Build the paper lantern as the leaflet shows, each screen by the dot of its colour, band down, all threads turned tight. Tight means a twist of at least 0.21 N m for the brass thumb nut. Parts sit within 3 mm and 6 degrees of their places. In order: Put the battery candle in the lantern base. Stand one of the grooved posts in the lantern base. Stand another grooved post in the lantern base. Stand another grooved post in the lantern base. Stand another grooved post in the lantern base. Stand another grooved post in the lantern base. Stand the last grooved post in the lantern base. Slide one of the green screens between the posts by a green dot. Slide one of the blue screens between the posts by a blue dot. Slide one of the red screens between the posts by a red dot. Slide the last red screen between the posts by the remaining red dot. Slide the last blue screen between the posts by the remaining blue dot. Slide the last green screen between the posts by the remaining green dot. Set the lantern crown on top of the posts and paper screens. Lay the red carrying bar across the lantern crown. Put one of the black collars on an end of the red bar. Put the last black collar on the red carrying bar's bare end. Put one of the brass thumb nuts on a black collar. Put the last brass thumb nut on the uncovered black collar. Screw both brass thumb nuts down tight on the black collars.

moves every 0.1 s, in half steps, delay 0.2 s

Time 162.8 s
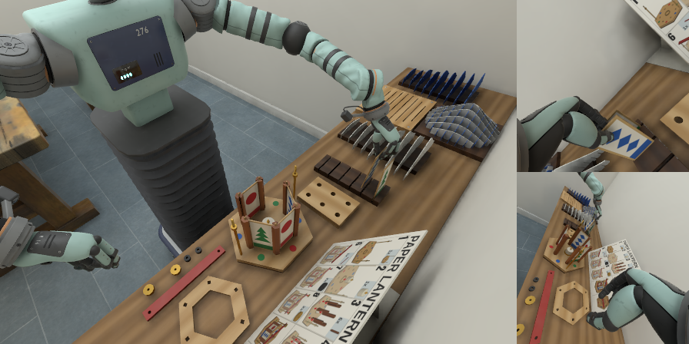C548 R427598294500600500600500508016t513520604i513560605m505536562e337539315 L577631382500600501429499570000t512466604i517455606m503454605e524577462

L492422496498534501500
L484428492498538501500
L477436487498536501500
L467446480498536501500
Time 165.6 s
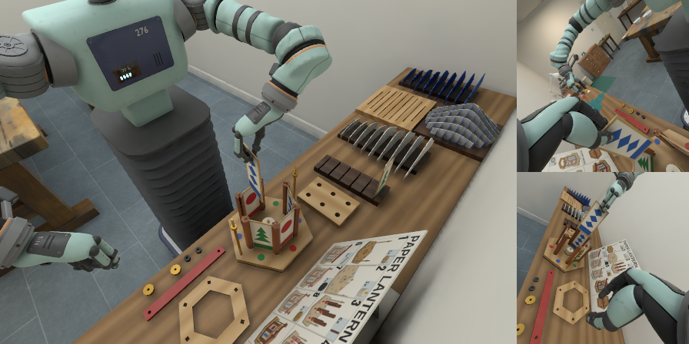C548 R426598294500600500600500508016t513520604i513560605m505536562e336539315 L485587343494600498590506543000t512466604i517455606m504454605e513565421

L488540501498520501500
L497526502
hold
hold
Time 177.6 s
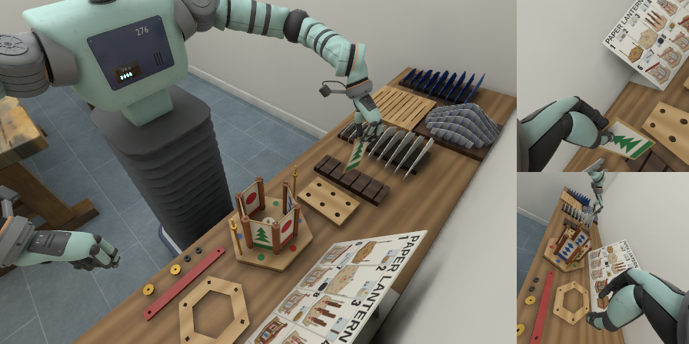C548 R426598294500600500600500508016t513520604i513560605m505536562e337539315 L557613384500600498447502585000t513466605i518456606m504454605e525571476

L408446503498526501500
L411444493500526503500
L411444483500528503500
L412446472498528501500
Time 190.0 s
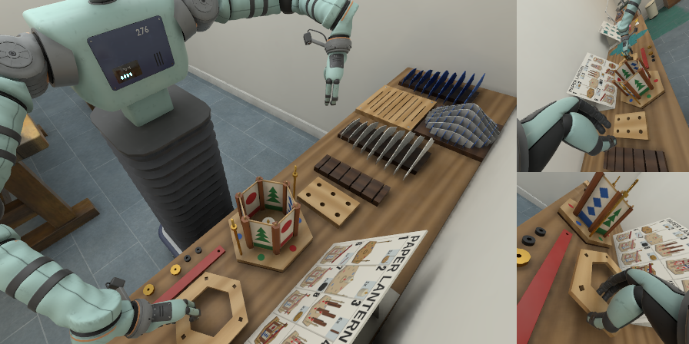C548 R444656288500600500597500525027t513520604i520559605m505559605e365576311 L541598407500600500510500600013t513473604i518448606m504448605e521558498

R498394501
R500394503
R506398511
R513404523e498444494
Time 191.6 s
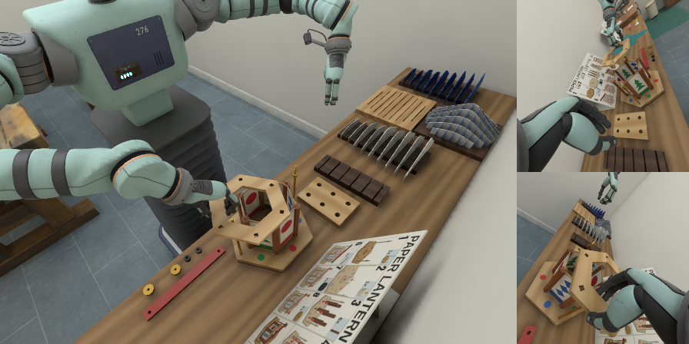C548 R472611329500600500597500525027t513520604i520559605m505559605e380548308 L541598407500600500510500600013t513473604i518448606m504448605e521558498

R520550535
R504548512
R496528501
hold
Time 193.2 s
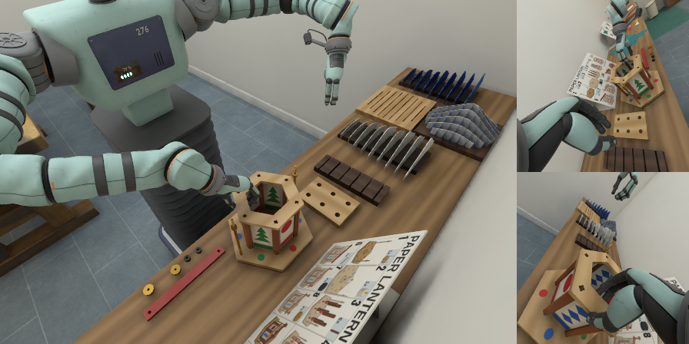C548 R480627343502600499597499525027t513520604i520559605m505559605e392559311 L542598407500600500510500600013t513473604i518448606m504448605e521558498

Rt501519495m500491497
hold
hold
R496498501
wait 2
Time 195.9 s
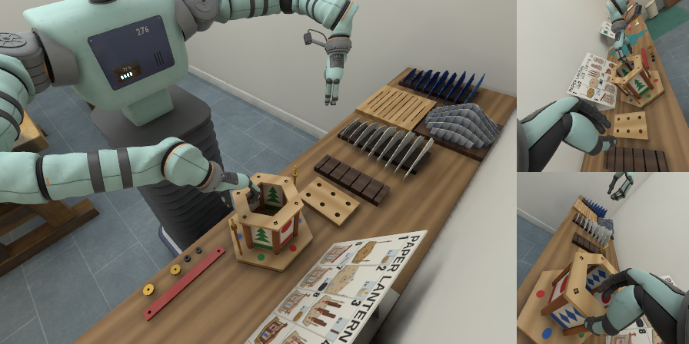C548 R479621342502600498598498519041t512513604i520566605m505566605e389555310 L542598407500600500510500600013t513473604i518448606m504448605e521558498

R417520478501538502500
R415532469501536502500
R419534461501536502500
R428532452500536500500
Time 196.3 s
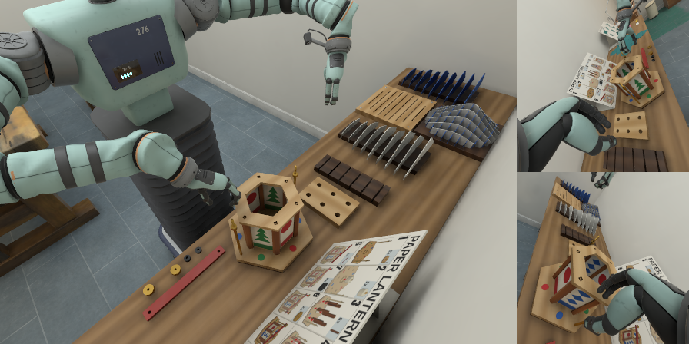C548 R464622338501600499600499492040t512513604i520566605m505566605e375558307 L541598407500600500510500600013t513473604i518448606m504448605e521558498

R436534444500536500500e440510501
R445538436501536502500
R455542436501536502500
R468554449501536502500
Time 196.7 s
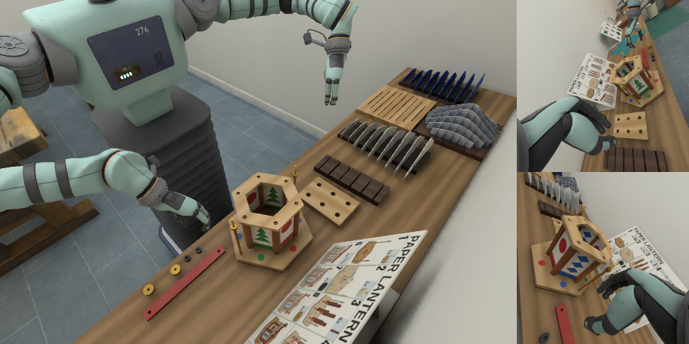C548 R450629329501600499595499469040t512513604i520566606m505566605e363560308 L541598407500600500510500600013t513473604i518448606m504448605e521558498

R477570464498538501500
R487584480498538501500
R494588492500534500500
R497580500500526500500e522562518
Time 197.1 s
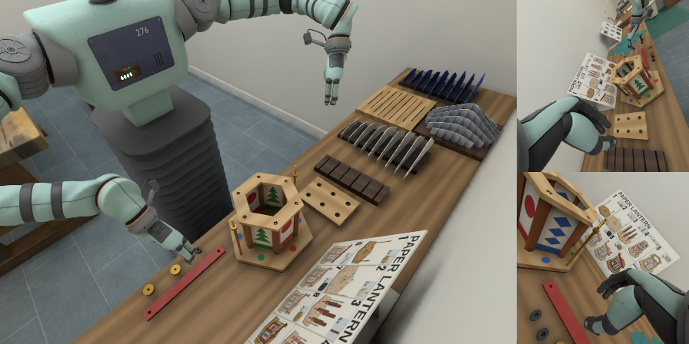C548 R443644317500600500580500441040t512513604i520566606m505566605e359572310 L541598407500600500510500600013t513473604i518448606m504448605e521558498

R500564503500516500500
R500536503
hold
hold
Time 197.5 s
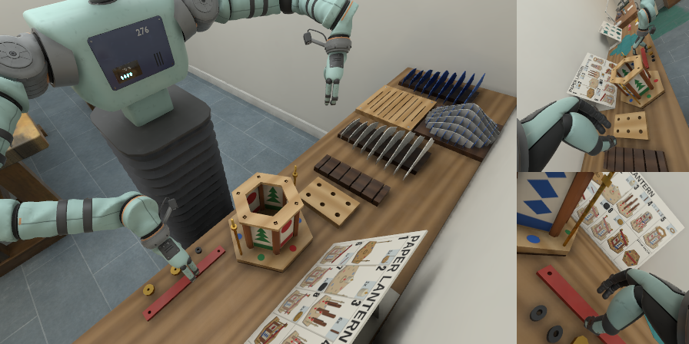C548 R442660316500600501569501428040t512513604i520566606m505566605e362582313 L541598407500600500510500600013t513473604i518448606m504448605e521558498

hold
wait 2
R501496502
hold
hold
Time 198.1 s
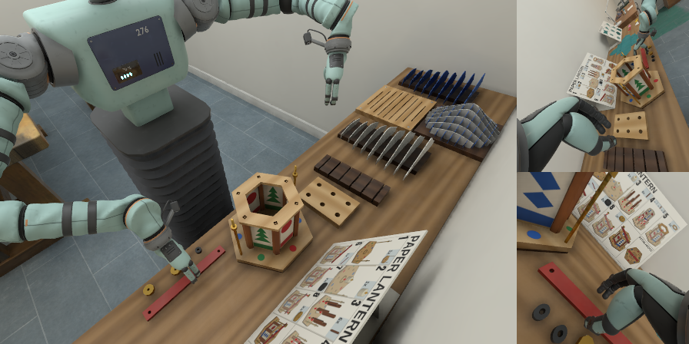C548 R442661316500600501569501428040t512513604i520566606m505566605e362582313 L541598407500600500510500600013t513473604i518448606m504448605e521558498

hold
R499514498
R499530498497500500500
R499532498
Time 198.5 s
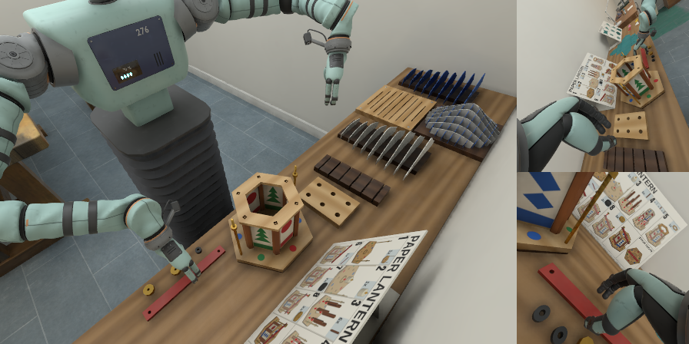C548 R443662316500600501569501428040t512513604i520566606m505566605e363583314 L541598407500600500510500600013t513473604i518448606m504448605e521558498

R497528500
R497516500
hold
hold
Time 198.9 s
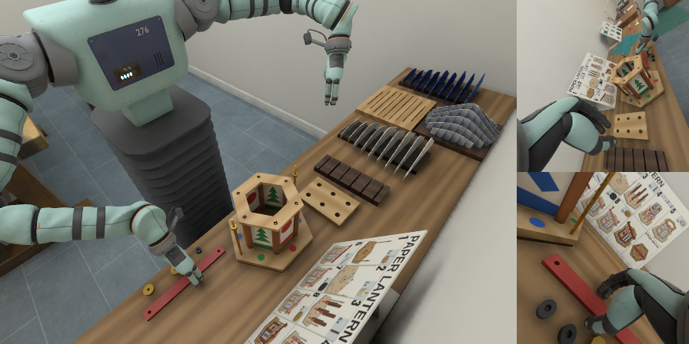C548 R443668316500600500569500428040t512513604i520565605m505565605e364587316 L541598407500600500510500600013t513473604i518448606m504448605e521558498

Rt500503500i500497500m500497500
Rt500505500i500495500m500495500
hold
Ri500494500m500495500
Rt500504500i500494500m500495500
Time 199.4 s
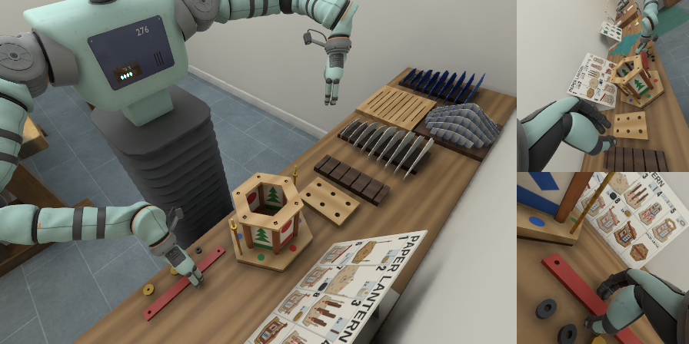C548 R443668316500600499569500428037t513514604i520564606m505563605e364587316 L541598407500600500510500600013t513473604i518448606m504448605e521558498

Rt500504500i500494500m500495500
Rt500504500i500493500m500495500
Rt500504500i499493499m500495500
Rt500499500i499492499m500500499
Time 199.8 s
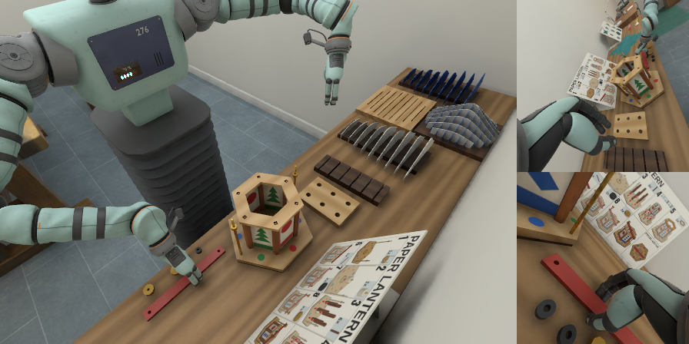C548 R443668316500600499569499428026t513519604i521559606m505557605e364587316 L541598407500600500510500600013t513473604i518448606m504448605e521558498

Rt500499500i500493500m500501500
Rt500505499i500497499m500497499
Rt501515497i499495498m500493498
Rt502522494i498492497m499490497
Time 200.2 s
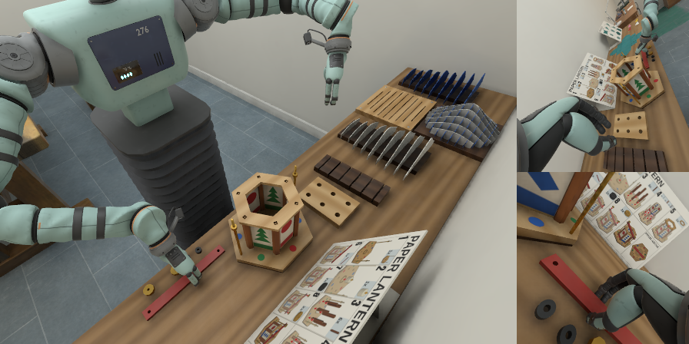C548 R443668316500600499569499428025t512518605i520554606m505556605e364587316 L541598407500600500510500600013t513473604i518448606m504448605e521558498

Ri498491497
R498500501
Ri499490497m500491496
hold
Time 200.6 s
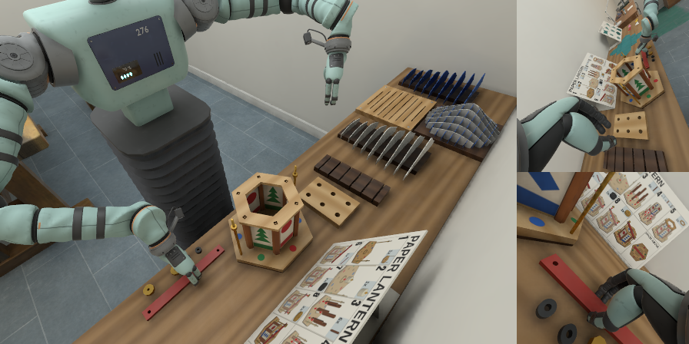C548 R443668316500600500569500428021t512520604i520554605m505554605e364587316 L541598407500600500510500600013t513473604i518448606m504448605e521558498

hold
R497476502503498500500
R497448502e495464484
R499422498e491450479
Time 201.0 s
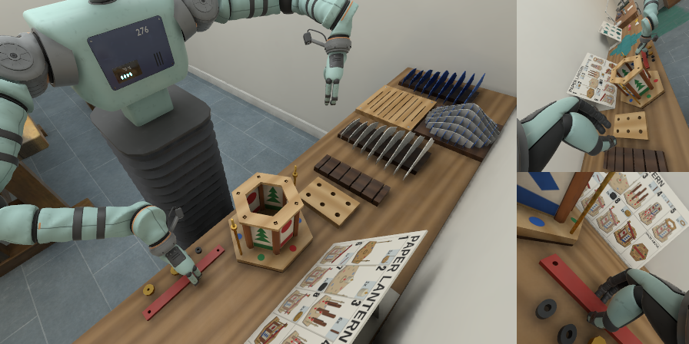C548 R443666316500600500570500428021t512520604i520553605m505554605e363586315 L541598407500600500510500600013t513473604i518448606m504448605e521558498

R497406500e488444479
R497398500e488440481
R498396501e489438483
R502396503e496438485
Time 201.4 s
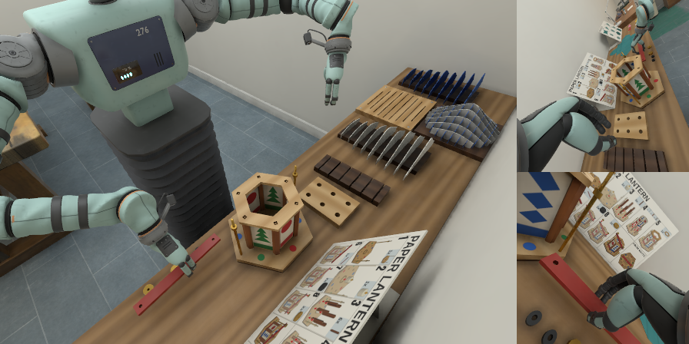C548 R443648316500600501570500429021t512520604i520553605m505554605e361574311 L541598407500600500510500600013t513473604i518448606m504448605e521558498

R511398507
R528406516
R546420527
R565440541
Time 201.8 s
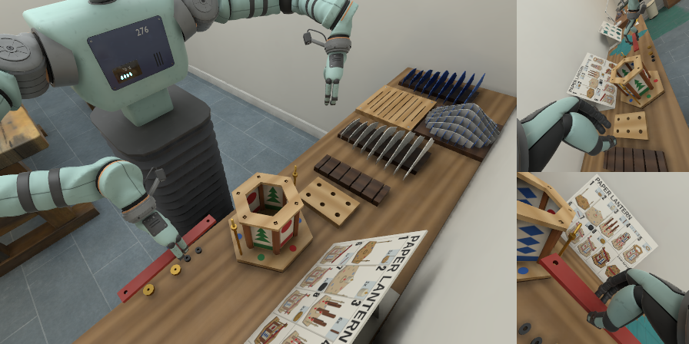C548 R445629317500600501570500429021t512520604i520553605m505554605e360564308 L541598407500600500510500600013t513473604i518448606m504448605e521558498

R578460548
R583474552
R583482552e603500519
R582484553
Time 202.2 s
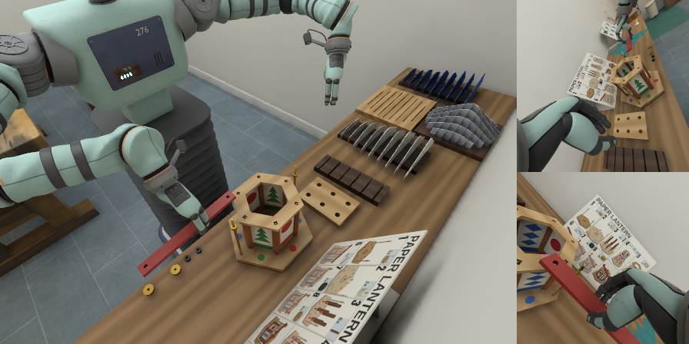C548 R460618326499600501570501429021t512520604i520553605m505554605e375561308 L541598407500600500510500600013t513473604i518448606m504448605e521558498

R583484555
R583484555
R583484552
R582484550
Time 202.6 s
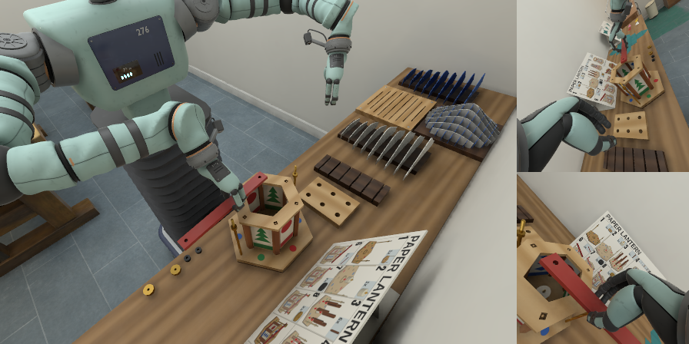C548 R481614339499600501570501429021t512520604i520553605m505554605e402561315 L542598407500600500510500600013t513473604i518448606m504448605e521558498

R575488548
R553506535
R528522519
R508518507
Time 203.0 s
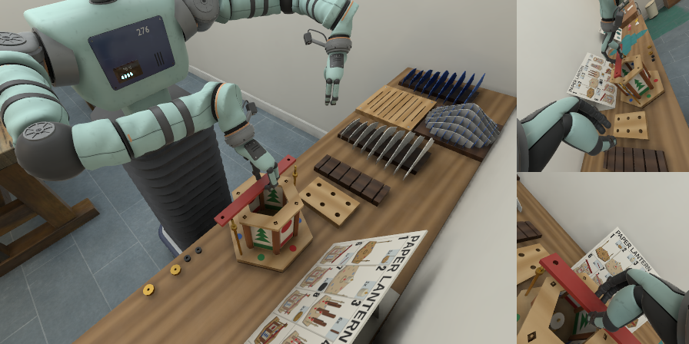C548 R498614349499600501570501429021t512520604i520553605m505554605e417562326 L542598407500600500510500600013t513473604i518448606m504448605e521558498

hold
hold
hold
hold
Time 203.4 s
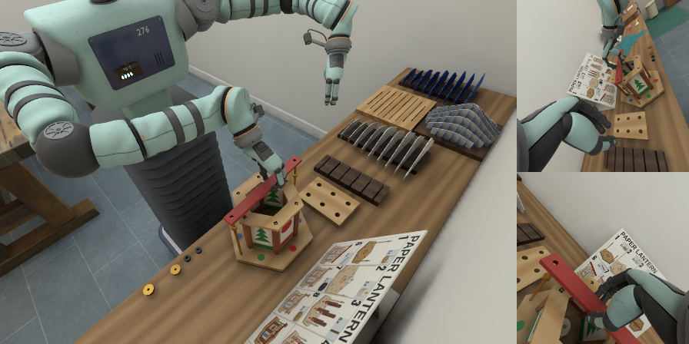C548 R499616350500600501570501429021t512520604i520553605m505554605e418563327 L541598407500600500510500600013t513473604i518448606m504448605e521558498

hold
hold
R496496498
hold
Rt503520494i498491497
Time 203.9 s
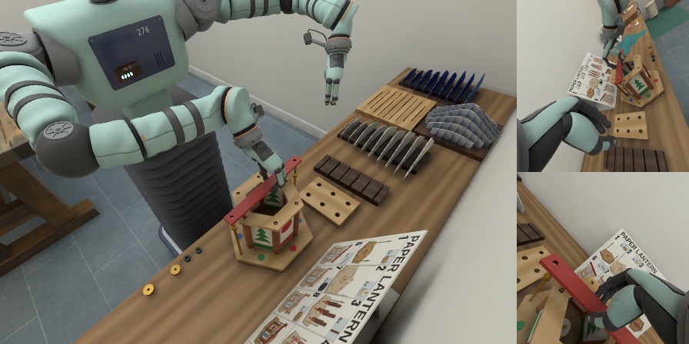C548 R499616350500600501570501429021t512520604i520553605m505554605e418563327 L542598407500600500510500600013t513473604i518448606m504448605e521558498

R496498501
hold
R497498500498502501500
R500498500494502502500
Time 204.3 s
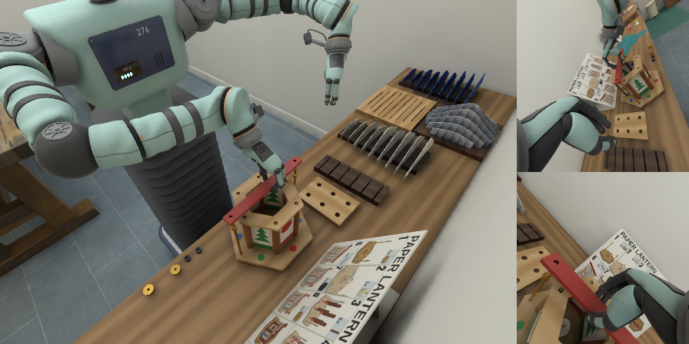C548 R499616350500600501570501429021t513520604i520554605m505554605e418564327 L542598407500600500510500600013t513473604i518448606m504448605e521558498

R498498501494502502500
R497500500
R497504500
R496510501
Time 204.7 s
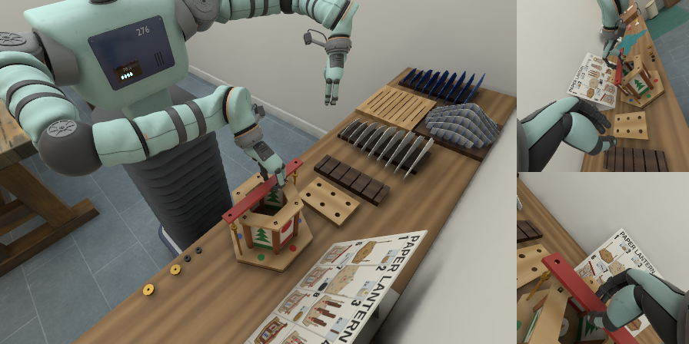C548 R499617349498600498569500428021t513521604i520554605m505554605e420563328 L542598407500600500510500600013t513473604i518448606m504448605e521558498

R496510501
R497504500
hold
hold
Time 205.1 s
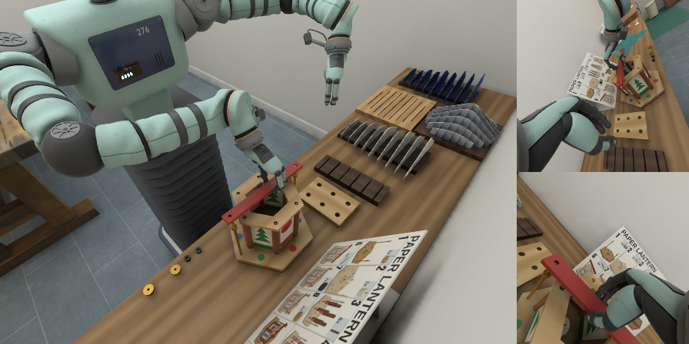C548 R499619349498600498569500428021t513521604i520554605m505554605e420565328 L541598407500600500510500600013t513473604i518448606m504448605e521558498

R497488500
R497480500
R496476501
R496478501
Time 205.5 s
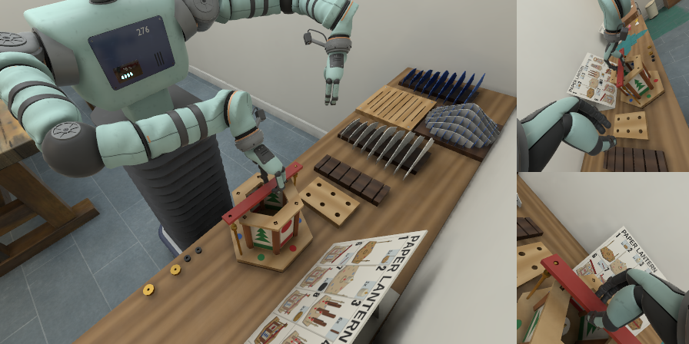C548 R499618349498600498569500428021t513520604i520554605m505554605e420564328 L542598407500600500510500600013t513473604i518448606m504448605e521558498

R497486500
hold
Rt501520494
hold
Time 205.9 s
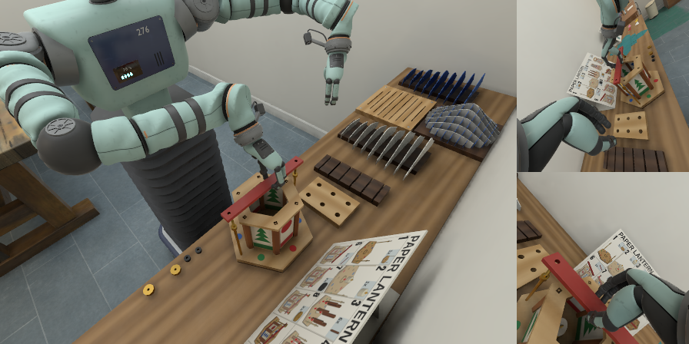C548 R499615349498600498569500428021t513520604i520554605m505554605e420562328 L542598407500600500510500600013t513473604i518448606m504448605e521558498

hold
R497502500503496500500
R497508500503494500500
R497508500502496499500
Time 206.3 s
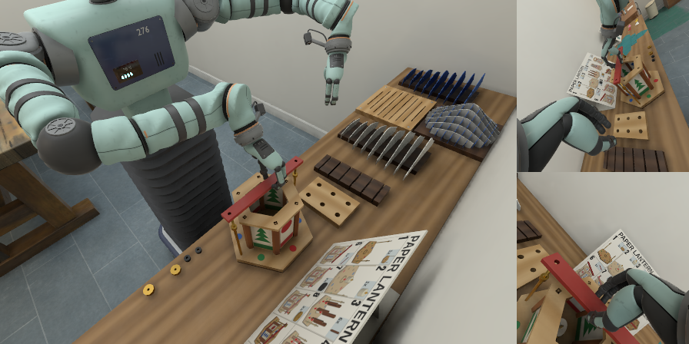C548 R499615349498600498569500428021t513521604i520554605m505554605e419563328 L542598407500600500510500600013t513473604i518448606m504448605e521558498

R496506501
R496508501
R497510500
R497506500
